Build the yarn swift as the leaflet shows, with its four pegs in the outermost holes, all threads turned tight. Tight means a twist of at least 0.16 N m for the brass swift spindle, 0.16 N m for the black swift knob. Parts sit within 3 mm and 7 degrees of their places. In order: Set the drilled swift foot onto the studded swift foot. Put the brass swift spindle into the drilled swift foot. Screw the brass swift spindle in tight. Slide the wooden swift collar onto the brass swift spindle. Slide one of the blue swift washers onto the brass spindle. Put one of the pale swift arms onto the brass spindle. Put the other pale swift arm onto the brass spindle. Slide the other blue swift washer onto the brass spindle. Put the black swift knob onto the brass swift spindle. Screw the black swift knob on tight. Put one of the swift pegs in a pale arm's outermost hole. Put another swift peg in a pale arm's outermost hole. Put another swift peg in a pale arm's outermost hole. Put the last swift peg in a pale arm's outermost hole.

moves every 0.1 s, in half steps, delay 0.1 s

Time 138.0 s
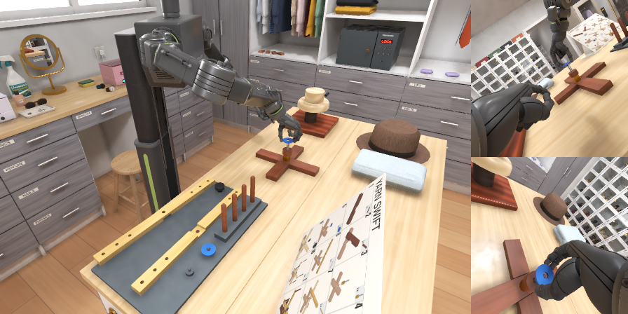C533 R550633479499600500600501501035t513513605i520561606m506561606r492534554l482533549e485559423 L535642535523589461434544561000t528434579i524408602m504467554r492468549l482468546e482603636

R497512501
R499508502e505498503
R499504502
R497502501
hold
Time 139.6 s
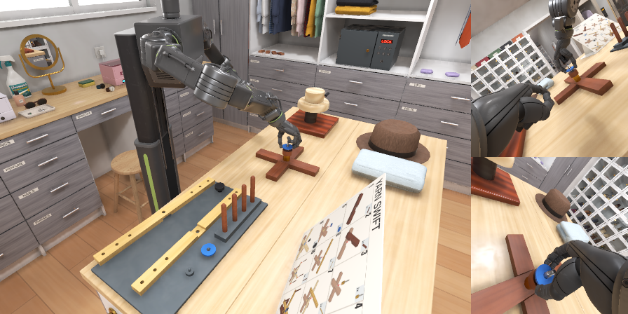C533 R550640479499600500600501500035t513513605i520561606m506561606r492534554l482533549e486563424 L535642535523589461434544561000t528434579i524408602m504467554r492468549l482468546e482603636

hold
R497502501
hold
hold
R497494501
R497488501
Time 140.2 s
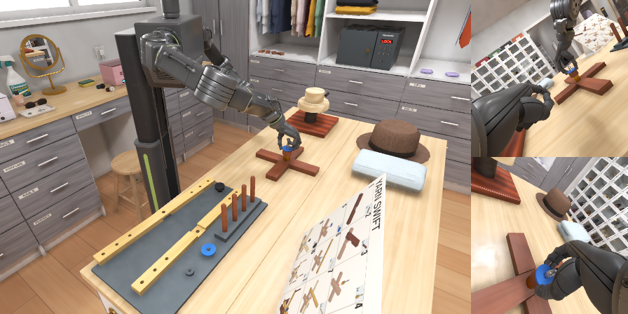C533 R550642479499600500600501501035t513513605i520561606m506561606r492534554l482533549e486564425 L535642535523589461434544561000t528434579i524408602m504467554r492468549l482468546e482603636

R497488501
hold
hold
hold
hold
hold
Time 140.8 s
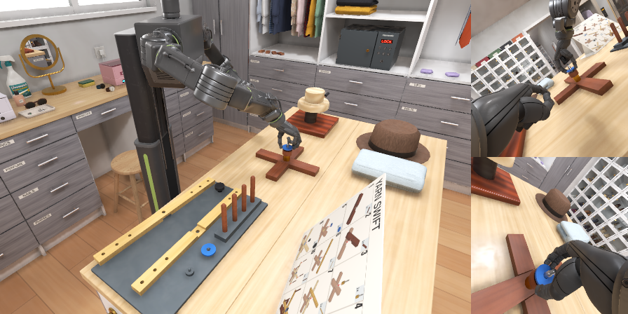C533 R550640479499600500600501501035t513514605i520561606m506562606r492534554l482533549e486563424 L535642535523589461434544561000t528434579i524408602m504467554r492468549l482468546e482603636

hold
R500502500501502498500
R500506500502502497500
R500508500
R498508499
hold
R497502501
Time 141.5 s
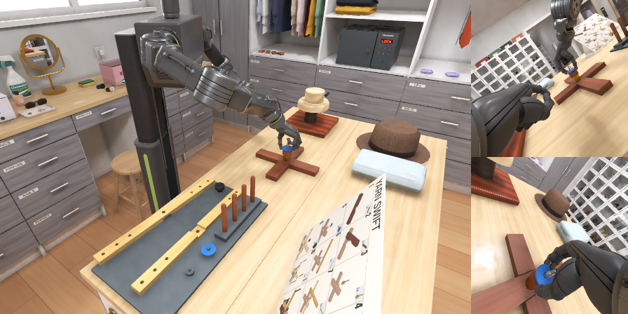C533 R550642479501600501600499500035t513514605i520561606m506561606r492534554l482533549e486564424 L535642535523589461434544561000t528434579i524408602m504467554r492468549l482468546e482603636

hold
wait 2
Rt500501500
R498494499i500499500m500499500
R498482499t500499500i500501500m500501500
R497466501t500499500i500502500m500502500
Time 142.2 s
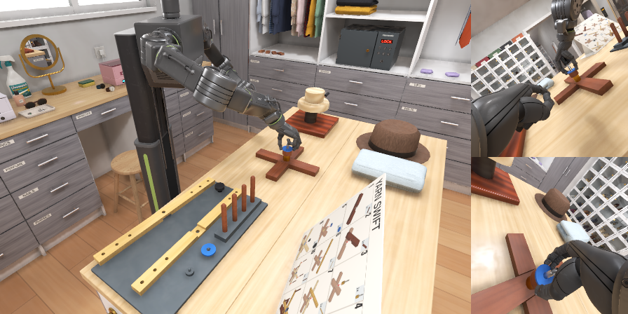C533 R550642479501600501600499500036t513513605i520561606m506561606r492534554l482533549e486564424 L535642535523589461434544561000t528434579i524408602m504467554r492468549l482468546e482603636

R499456502t500498500i500503500m500503500e501472496
R497450501t500497500i500503500m500503500e499470494
R494448498t500494500i500507500m500507500e492468487
R484448492499500497500t500495500i500507500m500507500r500500501l500500501e482470481
R459452478499502487500t500498499m500505499
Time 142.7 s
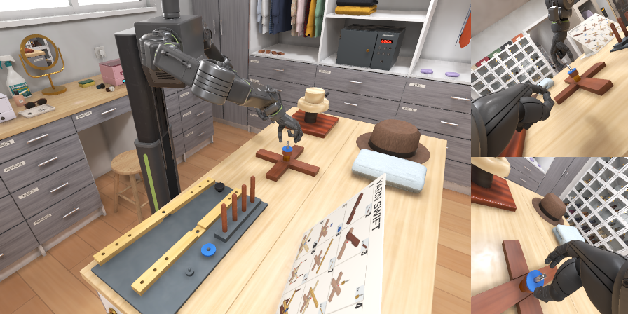C533 R550632479501600501600499500046t513509605i520567606m506567606r492534554l482533549e485559423 L535642535523589461434544561000t528434579i524408602m504467554r492468549l482468546e482603636

R434458462497504476500
R416472450493508467500t500501500
R408484444494512462500
R403494436495516468500
R399500429495518478500
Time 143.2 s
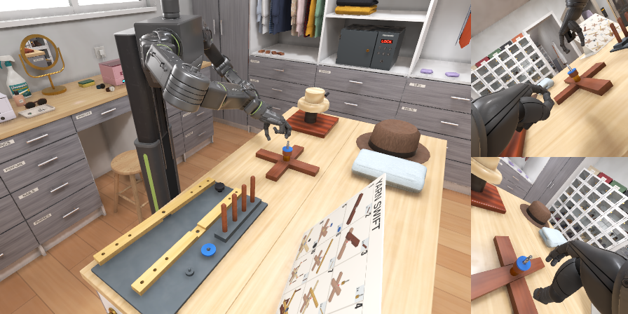C533 R536625469521598497598479495050t513508605i520571606m506571605r492534555l482533550e469559413 L534642535523589461434544561000t528434579i524408602m504467554r492468549l482468546e482603636

R397504420497520491500e377496465
R396508415496520499500e374484473
R398510411496520507500
R400514408496522509500
R404516406496522509500
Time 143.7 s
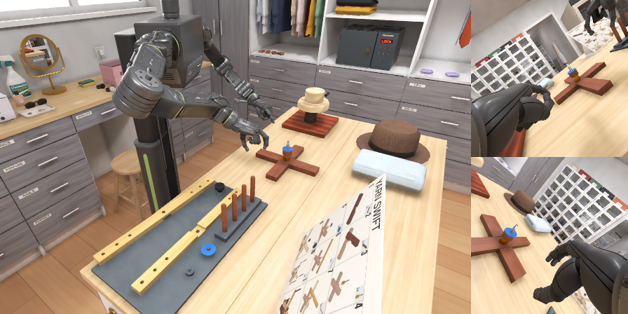C533 R516626453526596491595473483050t513508605i520571606m506571605r492534555l482533550e442559405 L535642535523589461434544561000t528434579i524408602m504467554r492468549l482468546e482603636

R408518404496522507500
R411518403496522507500
R413520400494522506500
R417520397494522506500
R419522397493522503500
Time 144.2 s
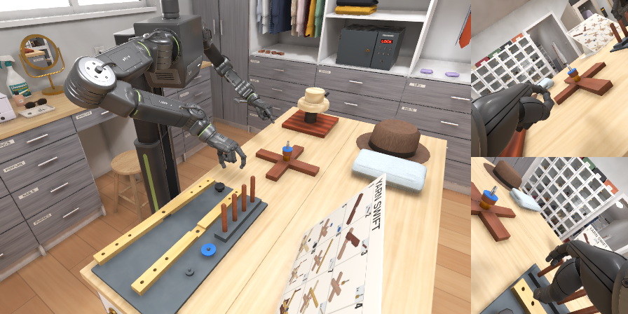C533 R495630430518597484592478467050t513508605i520571606m506571605r492534555l482533550e414554408 L534642535523589461434544561000t528434579i524408602m504467554r492468549l482468546e482603636

R421524395493522503500
R424524393491522503500e435482529
R430526392490522508500
R436526393491522513500
R444528399494522524500
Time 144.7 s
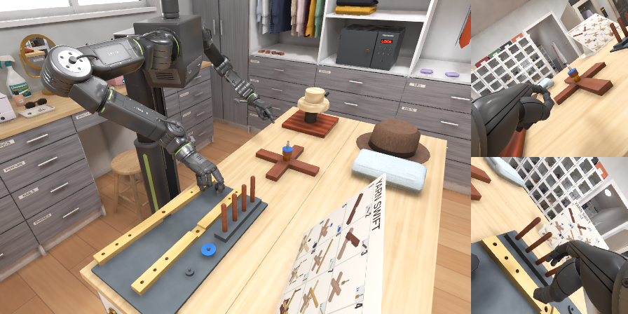C533 R478636406511597476586479454050t513508605i520571606m506571605r492534555l482533550e399549414 L534642535523589461434544561000t528434579i524408602m504467554r492468549l482468546e482603636

R453528404495520533500
R459530409497516537500
R463532414500514533500
R473532432499510523500
R480528454498506513500
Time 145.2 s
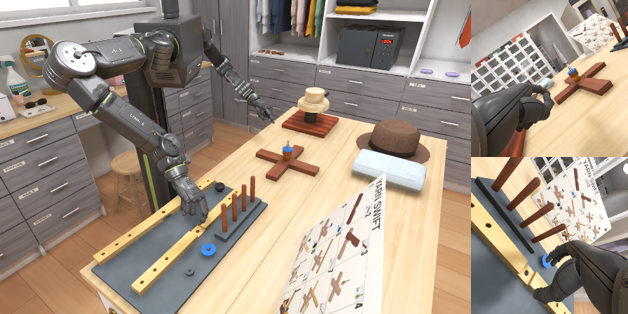C533 R467643385486596475582497443050t513508605i520571606m506571605r492534555l482533550e402546413 L535642535523589461434544561000t528434579i524408602m504467554r492468549l482468546e482603636

R491518477
hold
hold
R498498503500500500500
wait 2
R499498502
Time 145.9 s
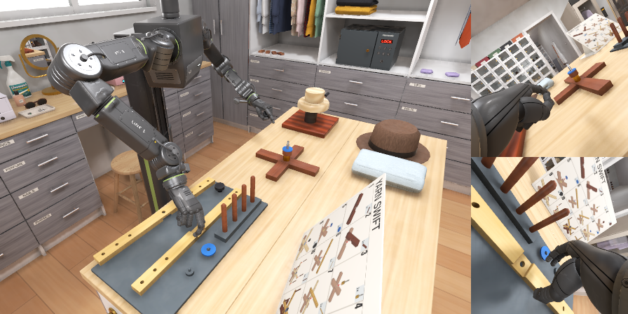C533 R466646381482595475581500442050t513508605i520571606m506571605r492534555l482533550e406547411 L535642535523589461434544561000t528434579i524408602m504467554r492468549l482468546e482603636

hold
hold
R501498503
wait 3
R499512502t500502500i500499500m500497500
R499526502500498500500i500500499m500499500
R500536500t500506500i500498500m499497500r500500499l500500499
R499536502t500502500i500497500r499500500l500499500
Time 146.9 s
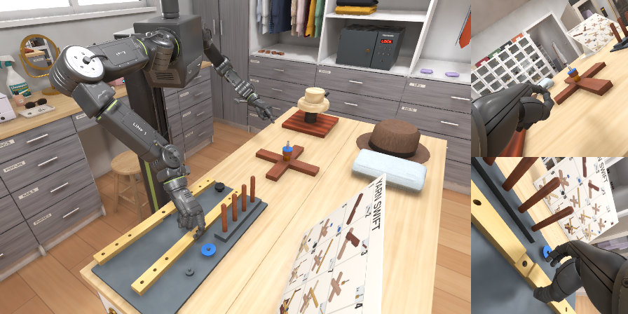C533 R466649381482595475582500442048t513510605i520570605m506569605r492534555l482533550e407548410 L534642535523589461434544561000t528434579i524408602m504467554r492468549l482468546e482603636

R499530502t500504500m500497500
R499524502t500499500m500499500r500500501
R499514502
Rm500501500
hold
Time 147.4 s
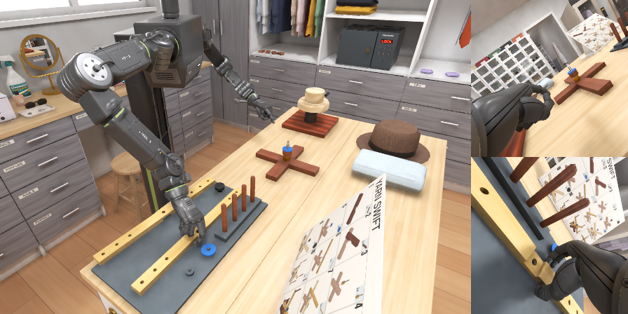C533 R466655381482595475582500443043t513512605i520567606m505567605r492534556l482532550e412551409 L535642535523589461434544561000t528434579i524408602m504467554r492468549l482468546e482603636

hold
Rt500505500i500495500m500495500
hold
Ri500495500m500495500
Rt500505500i500494500m500495500
Rt500505500i500494500m500495500
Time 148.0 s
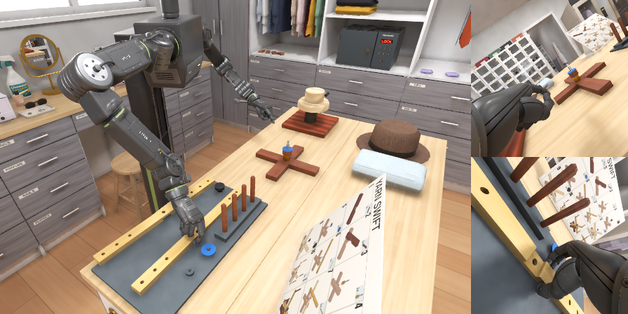C533 R466655381482595475582500443034t513516605i520563606m505562605r492534556l482532550e412551409 L535642535523589461434544561000t528434579i524408602m504467554r492468549l482468546e482603636

Rt500505500i500494500m500495500
Rt500500499m500501500
Rt501511497i499493498m500495498r500500499
Rt502523493i499488496m500490496r500500497l501501498
Rt503531489i498484495m499485494
R498492503
R499482502r500500498l501500498
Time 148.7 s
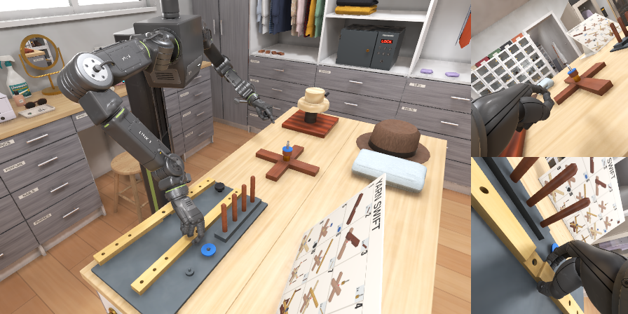C533 R466655381482595475582500443027t513520604i520559605m505559605r492534554l482533548e412551409 L535642535523589461434544561000t528434579i524408602m504467554r492468549l482468546e482603636

R499472502t502526491i499486496m500488496r500500498
R498466503t502520494i499489497m500491497r500500498l500500498
R498462503r500500498l500500498
R498462503t502523492i498487496m500489496r500500498
R499462502t502526491i499486496m500488496r500500498l500500498
